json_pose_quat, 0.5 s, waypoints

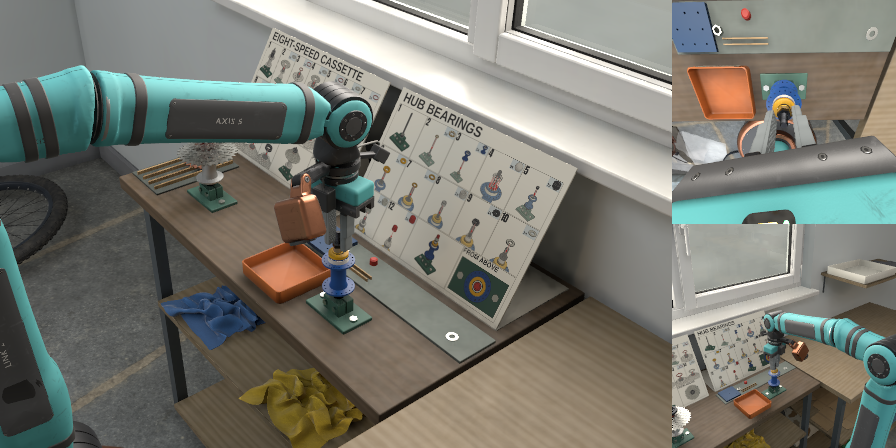R 563 -35 153, 0 0 -100, 26 -97 0, 23. Camera -57 -912 873, 48 69 -54, 82 -58 0
{"arm": {"position": [0.563, -0.035, 0.153], "rotation": [0.001, 0.992, 0.129, 0.001], "gripper": 0.023}}

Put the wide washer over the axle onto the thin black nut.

{"arm": {"position": [0.562, -0.035, 0.152], "rotation": [0.000, 0.993, 0.122, 0.001], "gripper": 0.028}}
